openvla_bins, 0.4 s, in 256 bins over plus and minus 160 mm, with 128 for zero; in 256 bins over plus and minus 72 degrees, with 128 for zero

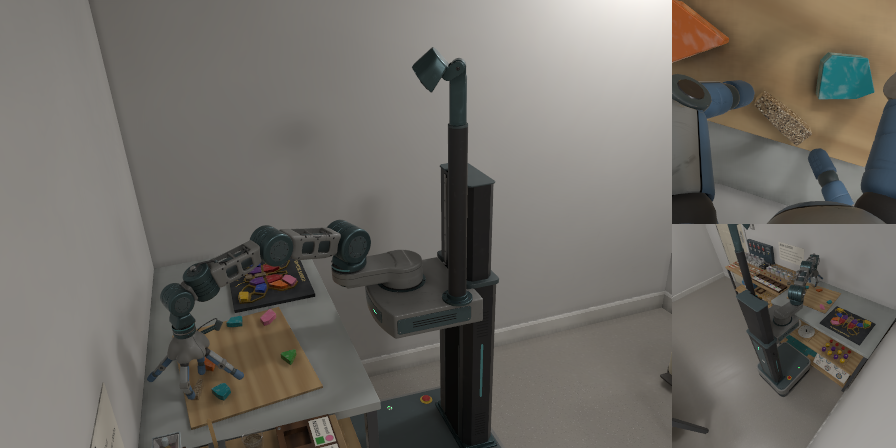R -383 431 1556, 8 91 41, -6 41 -91, 79, tips 0 -49 158, 124 0 138, 0 49 157, -124 0 138. Base. Camera 1042, -8 -91 -41

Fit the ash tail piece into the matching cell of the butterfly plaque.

127 134 130 128 128 128 110 128 132 128 128 128 128 128 124 128 128 128 128 128 128 128
